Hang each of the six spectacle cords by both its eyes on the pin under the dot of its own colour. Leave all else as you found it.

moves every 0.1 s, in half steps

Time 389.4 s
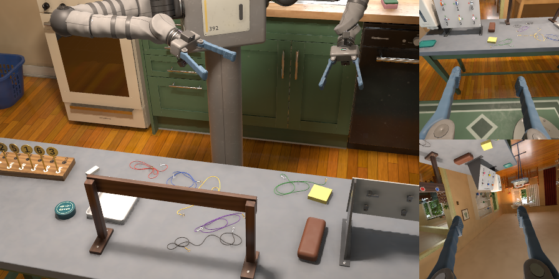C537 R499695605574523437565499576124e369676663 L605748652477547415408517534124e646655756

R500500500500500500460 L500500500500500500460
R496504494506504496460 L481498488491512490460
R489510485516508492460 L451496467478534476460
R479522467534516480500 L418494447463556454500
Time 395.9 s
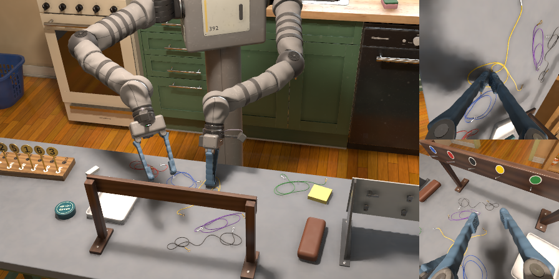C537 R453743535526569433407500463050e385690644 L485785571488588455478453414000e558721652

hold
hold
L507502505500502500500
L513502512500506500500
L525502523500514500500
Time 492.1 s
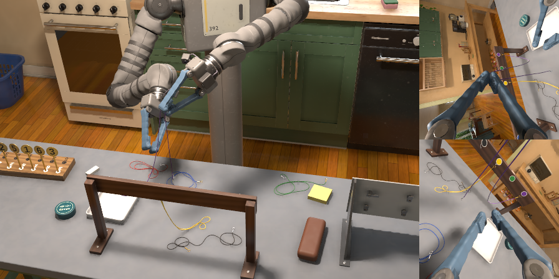C537 R443740561488551415430435472013e406756667 L457696548427541446538591517000e559668647

R587544499524552393500
R582540499526554405500
R569532500522546425500
R549524501518536447500
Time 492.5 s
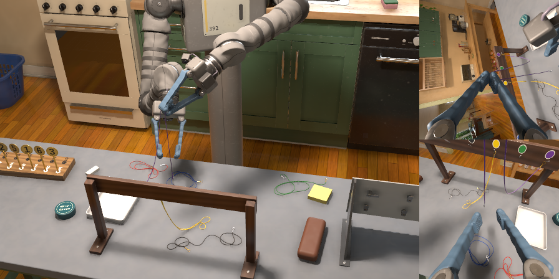C537 R457746560498566425401487491045e435763664 L457696548427541446538591517000e559668647

R528514501
R513506499505510487500
hold
hold
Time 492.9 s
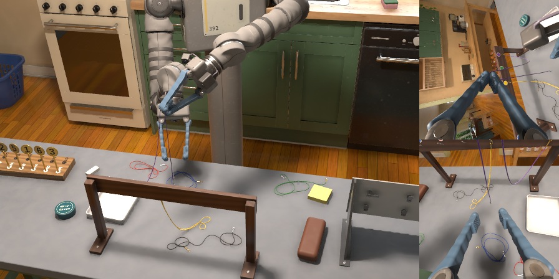C537 R460748560500569428400500500045e443763663 L457696548427541446538591517000e559668647

hold
hold
hold
hold
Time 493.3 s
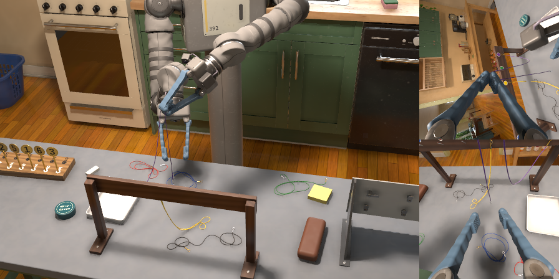C537 R460748560500570428400500500045e443763663 L457696548427541446538591517000e559668647

hold
hold
hold
hold
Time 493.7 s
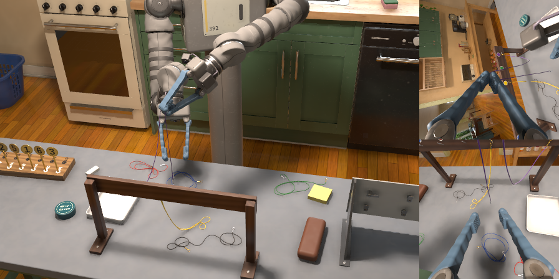C537 R460748560500569428400500500045e443763663 L457696548427541446538591517000e559668647

hold
hold
hold
hold
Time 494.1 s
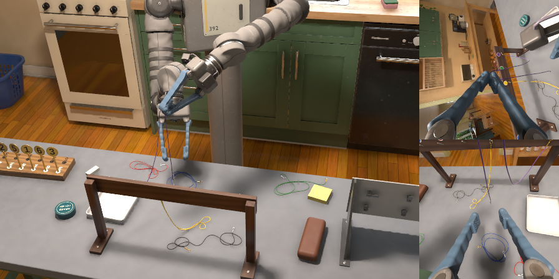C537 R460748560500569428400500500045e443763663 L457696548427541446538591517000e559668647

hold
hold
hold
hold
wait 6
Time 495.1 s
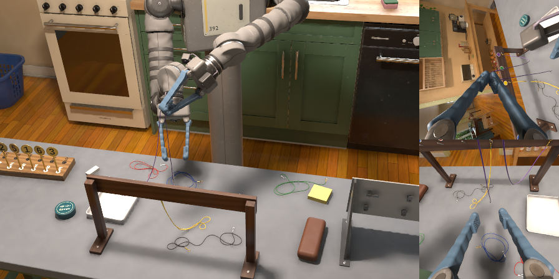C537 R460748560500569428400500500045e443763663 L457696548427541446538591517000e559668647

hold
hold
hold
hold
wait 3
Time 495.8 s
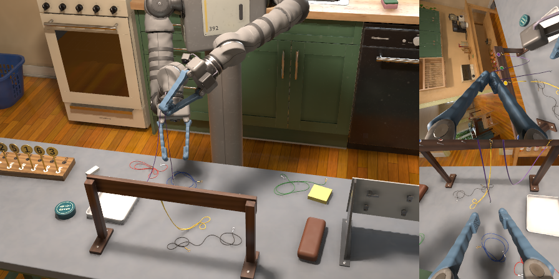C537 R460748560500569428400500500045e443763663 L457696548427541446538591517000e559668647

hold
hold
hold
hold
hold
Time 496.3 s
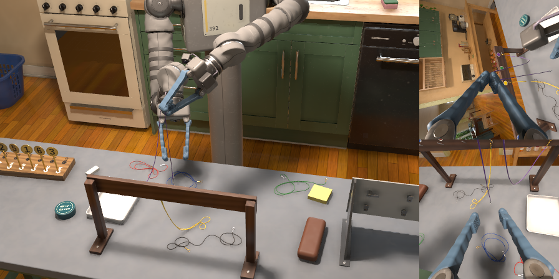C537 R460748560500569428400500500045e443763663 L457696548427541446538591517000e559668647

hold
hold
hold
R502504494500508500485
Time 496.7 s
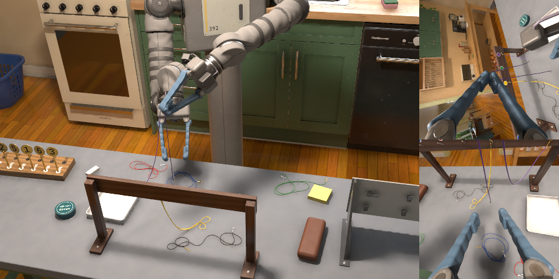C537 R460748560500569428400500500045e443763663 L457696548427541446538591517000e559668647

R505506487500516500500
R513512473500532500500e530488484
R518516462500544500500
R517520453500556500500
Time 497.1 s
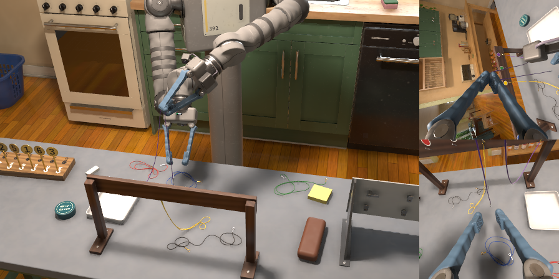C537 R462750556487570430402500518030e447761661 L457696548427541446538591517000e559668647

R514524450500564500500
R507524447499568502500
R497524445497572501500
R487524447497570501500e564428444
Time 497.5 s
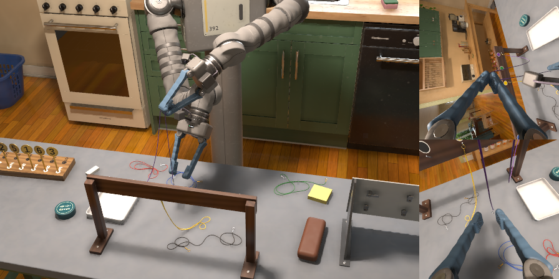C537 R463755547462570440416500554030e460754654 L457696548427541446538591517000e559668647

R482524454497568501500e554422442
R481520466499556502500
R484514476499542502500
hold
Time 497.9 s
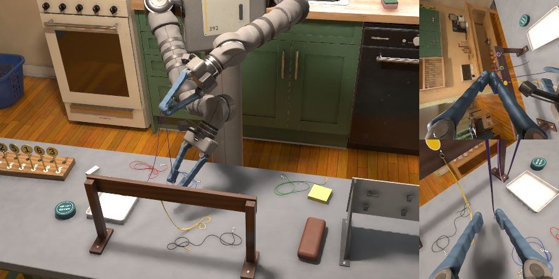C537 R460758541445569454436499577030e468742645 L457696548427541446538591517000e559668647

R494504493498512499500
hold
hold
hold
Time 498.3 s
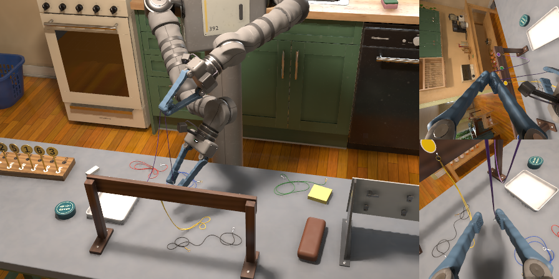C537 R460758541443569455438500579030e468739644 L457696548427541446538591517000e559668647

hold
hold
hold
hold
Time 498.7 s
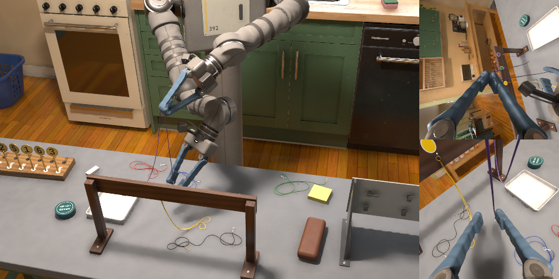C537 R460758541443569455438500579030e468740644 L457696548427541446538591517000e559668647

hold
hold
hold
hold
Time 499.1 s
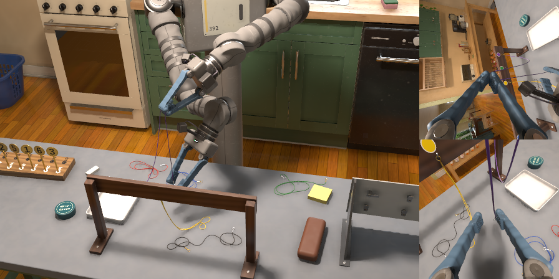C537 R460758541443569455438500579030e468740644 L457696548427541446538591517000e559668647

hold
hold
hold
hold
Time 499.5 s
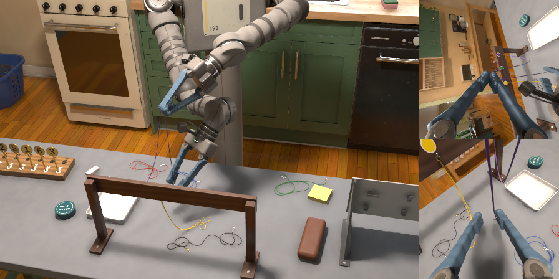C537 R460758541443569455438500579030e468740644 L457696548427541446538591517000e559668647

hold
hold
hold
hold
